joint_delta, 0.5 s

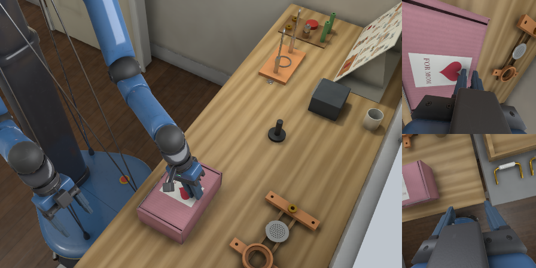R joints 12 -10 133 5 -98 -10, 428 -271 184, 43 0 -90, 0 -100 0, 70. L joints -25 22 79 -10 -83 120, 600 16 99, 34 3 -94, 93 9 34, 14. Torso joints 704. Base. Camera 964 -465 1146, -36 50 -79, 81 59 1

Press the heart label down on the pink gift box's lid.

R499502497499500501500 L477450566493479519500 B500500500
